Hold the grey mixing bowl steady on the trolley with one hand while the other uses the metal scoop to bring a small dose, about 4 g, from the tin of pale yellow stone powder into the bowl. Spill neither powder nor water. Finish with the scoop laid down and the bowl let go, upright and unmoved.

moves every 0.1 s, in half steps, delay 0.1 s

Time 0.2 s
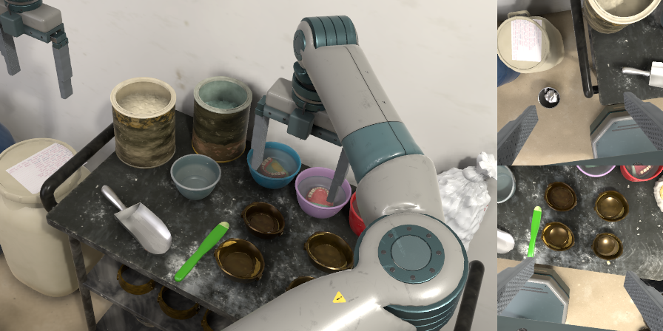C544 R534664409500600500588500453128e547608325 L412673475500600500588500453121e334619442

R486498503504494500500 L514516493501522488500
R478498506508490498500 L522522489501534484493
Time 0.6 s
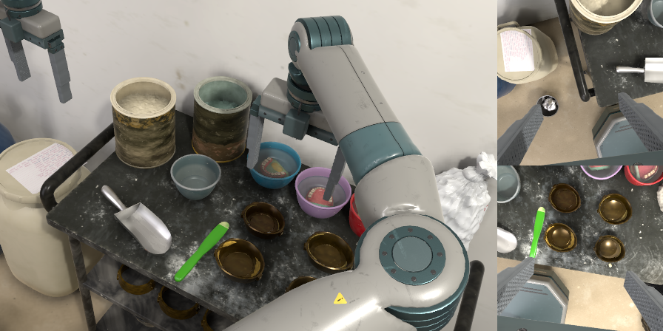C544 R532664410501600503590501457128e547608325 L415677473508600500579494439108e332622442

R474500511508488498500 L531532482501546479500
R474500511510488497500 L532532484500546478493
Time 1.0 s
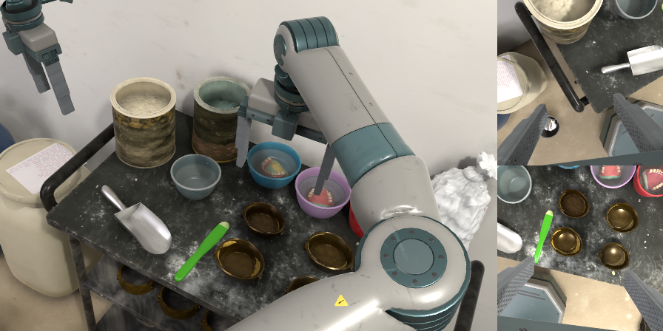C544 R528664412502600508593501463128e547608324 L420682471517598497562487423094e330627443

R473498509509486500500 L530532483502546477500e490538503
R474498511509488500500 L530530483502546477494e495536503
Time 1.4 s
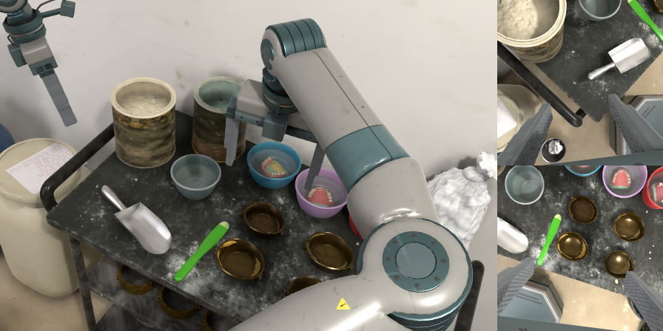C544 R523664414502599513596502471128e548609324 L426688468529595491534480408081e328635443

R471498510510486497500 L529532481501546479500
R471498510509486500500e499498503 L529530481503546479493
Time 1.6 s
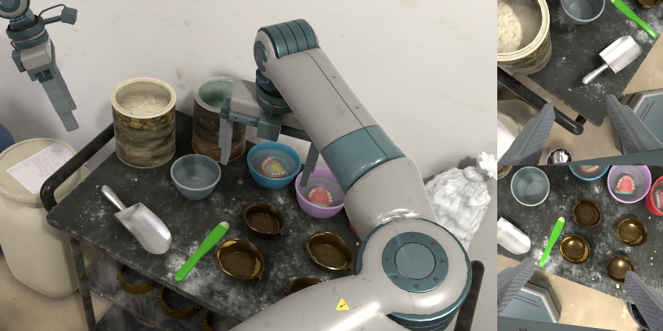C544 R522664415502599515597502474128e548609324 L428690468532594488524479405074e328636443

R473498509509488500500e499498503 L529530481502546477500
R473498509508488498500 L529530481502546477493
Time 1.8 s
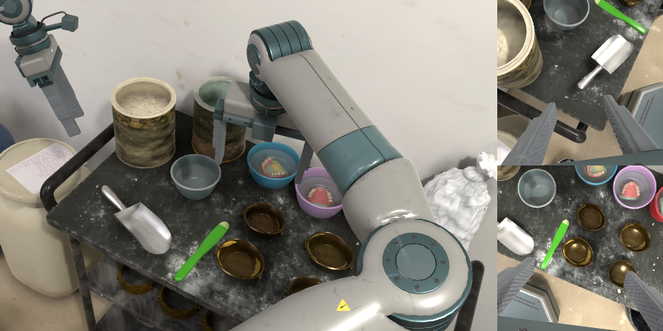C544 R519664415501598518597503478128e548609324 L430693466536592484510479403067e328640444

R474498511510488497500 L528530480500544478500
R474498511510486497500 L528532480501544479494
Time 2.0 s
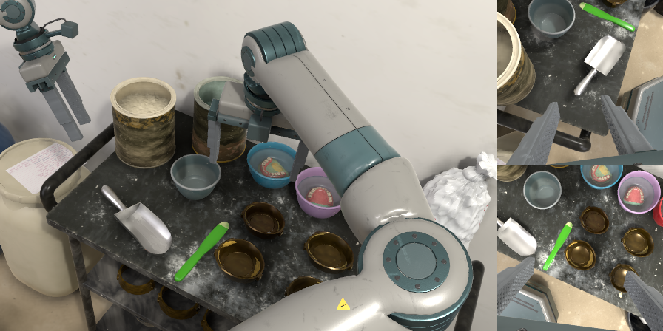C544 R517664417501598521598502482128e548608324 L433696465540589478492479403060e329645444

R471500510508486498500 L528530480501546479500
R473500509509486500500 L528530480501546479493
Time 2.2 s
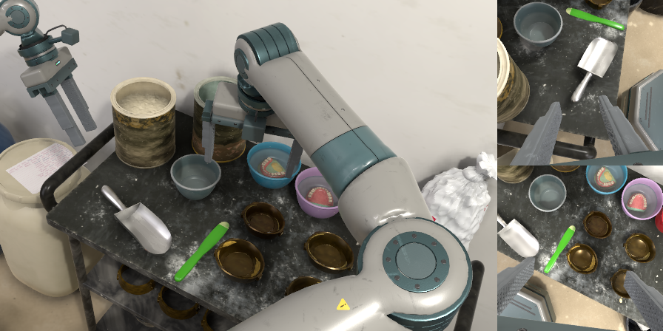C544 R515664417501597523599502485128e548608324 L435698463542587474482480404054e330647444

R473500509508488498500 L526530481500546478500
R473498509511488499500 L526532481500546478493
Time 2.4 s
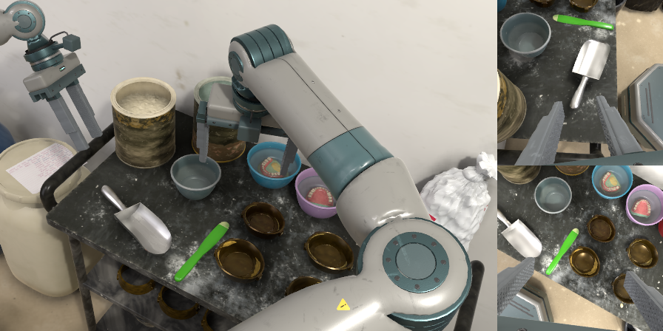C544 R513664418500597525599502489128e548609324 L437701462543585468468481407047e332650444

R471498510510488497500 L526530481502546477500
R471498510510486497500 L525530479502546477496
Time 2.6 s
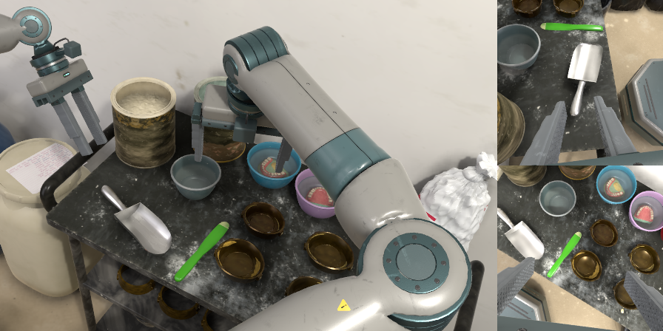C544 R511664419500596528600502492128e548609324 L440703461543582463455484412040e335654444

R472498511508486498500 L525534479501542479500e547532500
R471498510509486500500 L522542481502538481497
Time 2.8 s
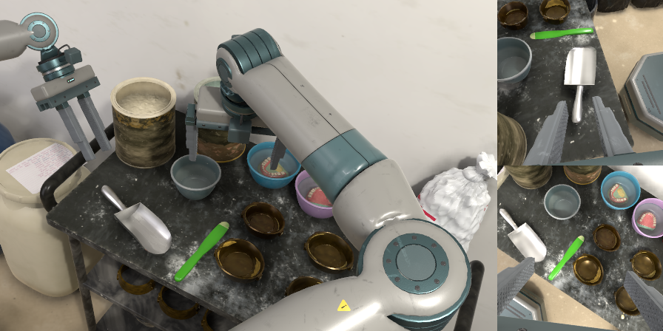C544 R508664420500595531600501496128e548610325 L442706459543579457442488419036e338657444

R473498509509488500500 L520558481500528487500
R473498509511488499500 L516576483501518493500
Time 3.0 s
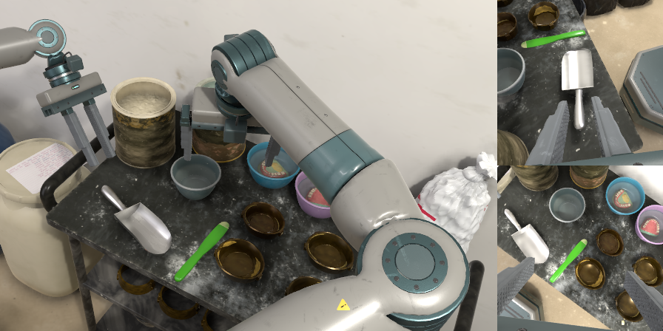C544 R506664421498594533600501501128e548610325 L444711457542577452432492427033e343661444

R475498508508488498500 L513580485
R479498508508490498500 L507572488
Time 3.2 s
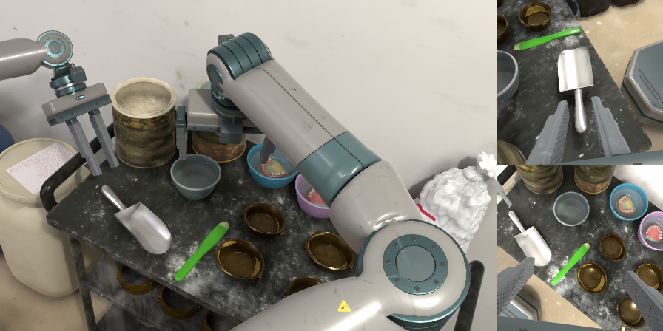C544 R504664422498594535600501504128e548610325 L445716456542576450430492429033e344663444

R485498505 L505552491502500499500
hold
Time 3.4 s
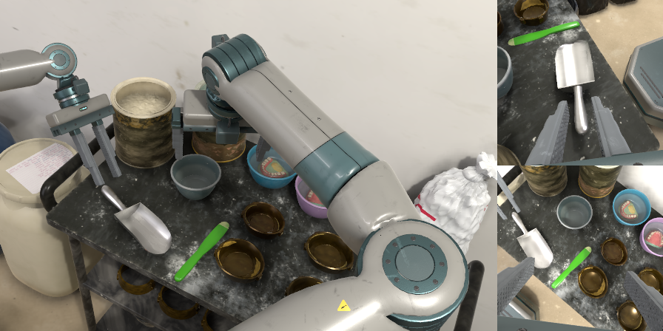C544 R502664423497593537600500507128e548611325 L446723455541576450429493430033e346668443

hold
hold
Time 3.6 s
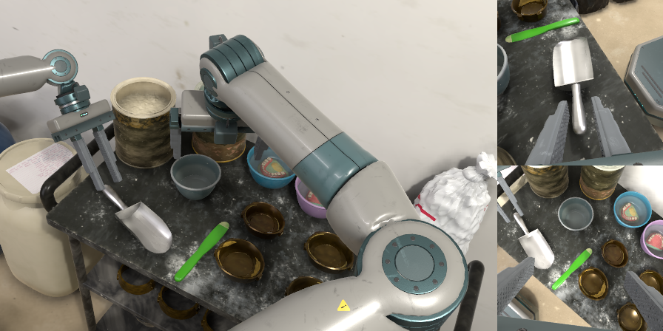C544 R502664423497593538600500507128e548611325 L446724455542576451429493430033e346669443

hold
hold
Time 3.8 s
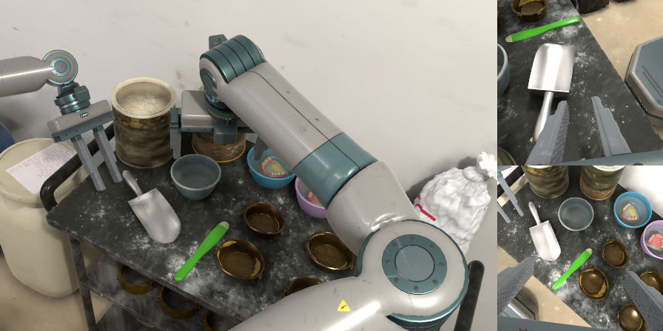C544 R502664423497593538600500507128e548611326 L446725455542576451429493429033e346669443

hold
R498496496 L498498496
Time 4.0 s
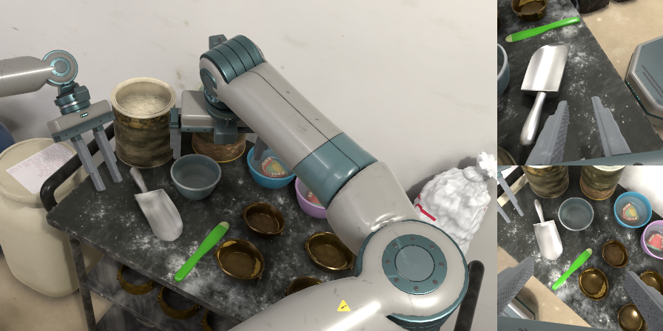C544 R502664423497593538600500507128e548611326 L446725455542576451429493429033e346669443

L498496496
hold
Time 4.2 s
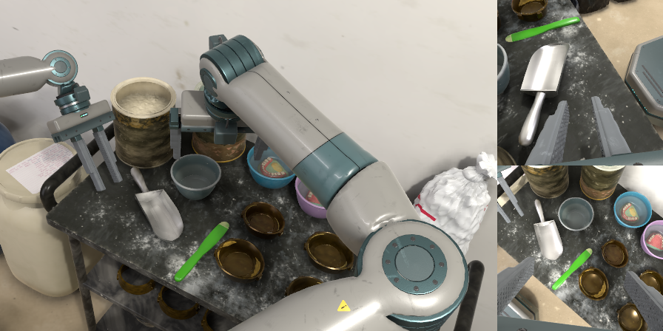C544 R502664423497593538600500507128e548611325 L446725455542576451430493429033e345669443

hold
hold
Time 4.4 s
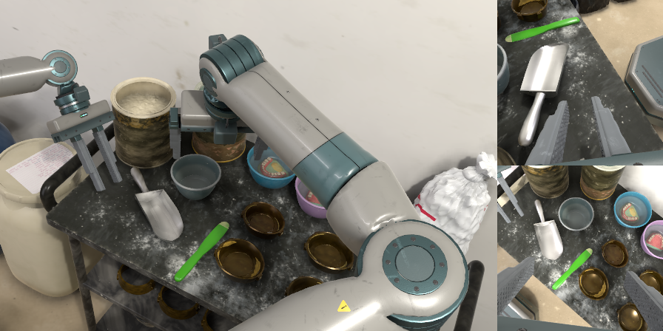C544 R502664423497593538600500507128e548611325 L446724455542576451430493429033e345669443

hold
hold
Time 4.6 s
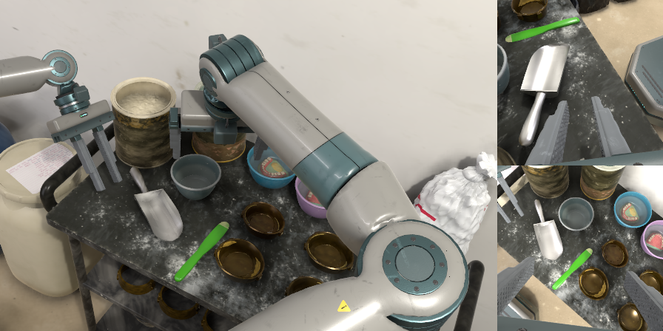C544 R502664423497593538600500507128e548611325 L446724455542576451430493429033e345669443

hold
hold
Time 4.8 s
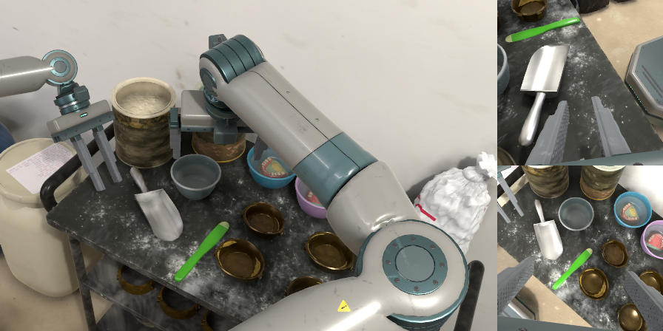C544 R502664423497593538600500507128e548611325 L446724455542576451430493429033e345669443

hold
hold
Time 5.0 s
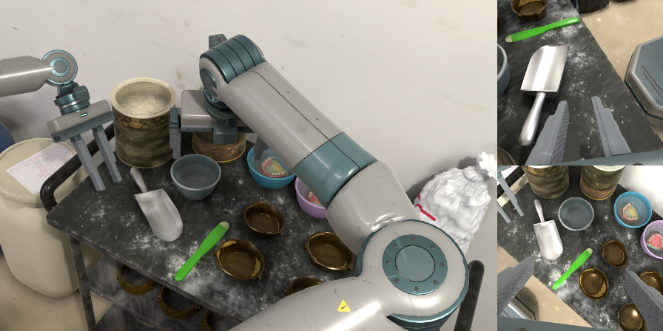C544 R502664423497593538600500507128e548611325 L446724455542576451430493429033e345669443

hold
L497496499504500505503
L496494502512502510506
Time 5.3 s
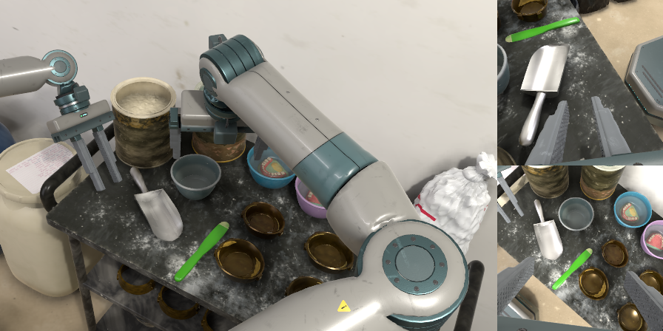C544 R502664423497593538600500507128e548611325 L446724455541577451430493429036e345669443

L497490504520502519500
L498486505527504527500e532444511
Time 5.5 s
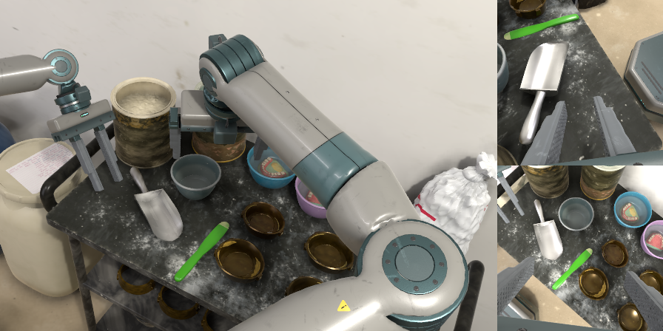C544 R502664423497593538600500507128e548611325 L446724455539579453429493430039e346668443

L500486509531506532500e547442510
L505488515531508532503e562444508
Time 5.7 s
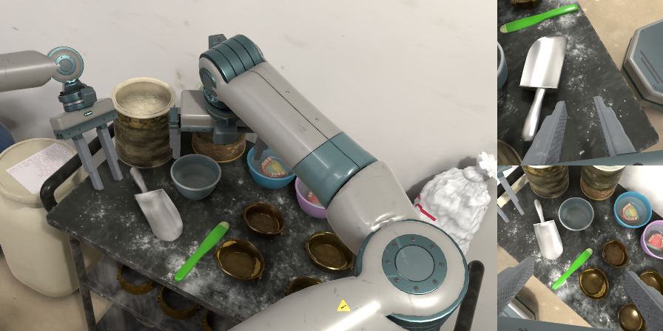C544 R502664423497593538600500507128e548611325 L445723456532585459429493430039e347664444

L515494522531514532500e584450503
L526500530528518531500
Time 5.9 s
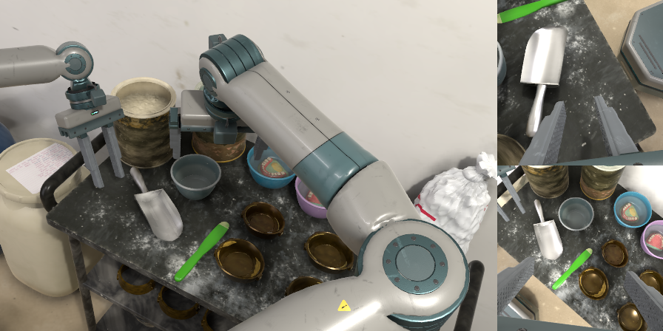C544 R502664423497593538600500507128e548611325 L446723457523591466428493431042e351659445

L535504534528522531500
L538506537527524532500
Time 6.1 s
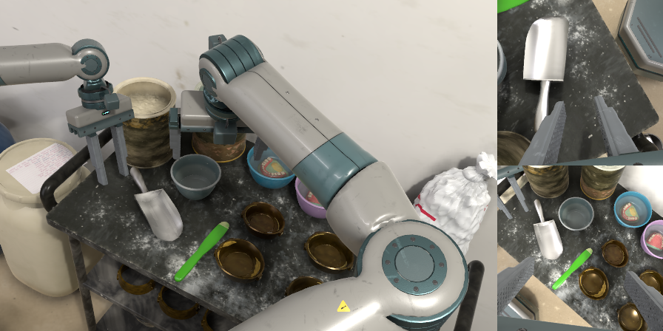C544 R502664423497593538600500507128e548611325 L448723460513595473425491434042e359655445

L538508537527526532500
L538508537526526530500
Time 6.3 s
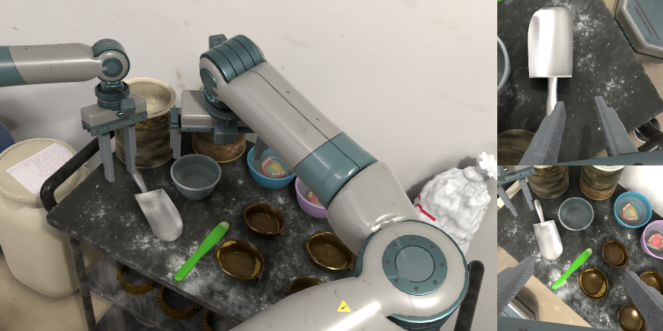C544 R502664423497593538600500507128e548611325 L452724463503598479422489439042e368653444

L537510535527524527500
L532514533524522526500
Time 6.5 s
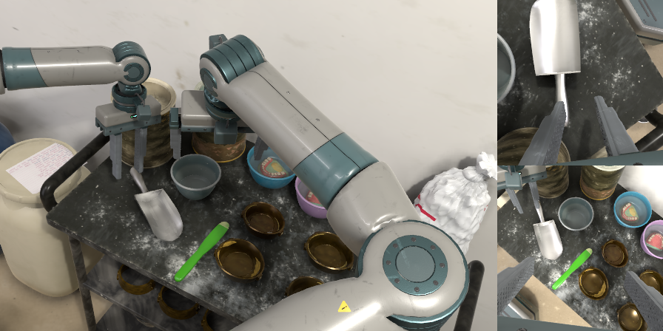C544 R502664423497593538600500507128e548611325 L456725467491599487418486445042e384650440

L522528523519516520500
L511544513512510512491
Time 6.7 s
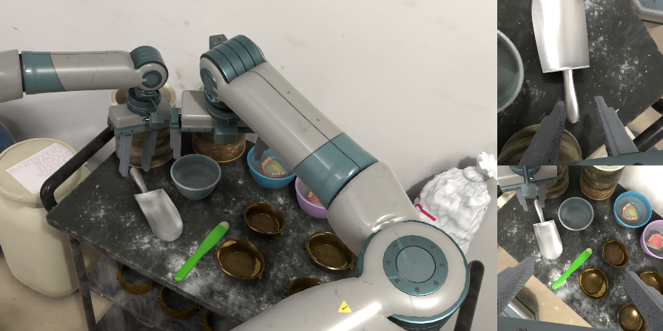C544 R502664423497593538600500507128e548611325 L458726469484598494416483449042e392650437

L503554505
L496554502
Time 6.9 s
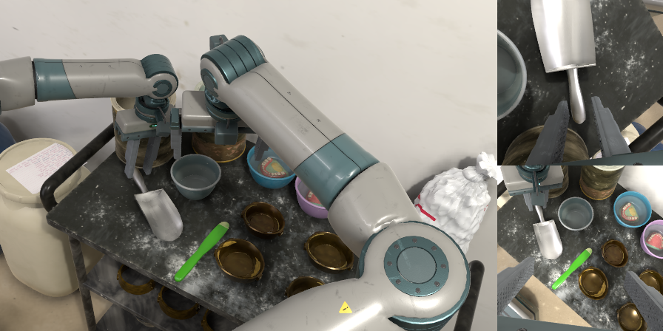C544 R502664423497593538600500507128e548611325 L459731470482598496415482450033e395653435

L496542500
L496532497
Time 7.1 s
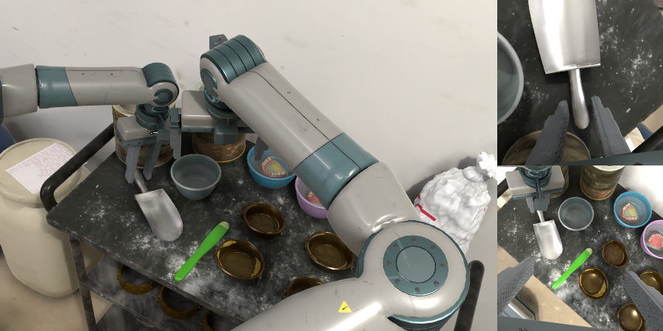C544 R502664423497593538600500507128e548611325 L459734470481598497415482450033e395654435

hold
hold
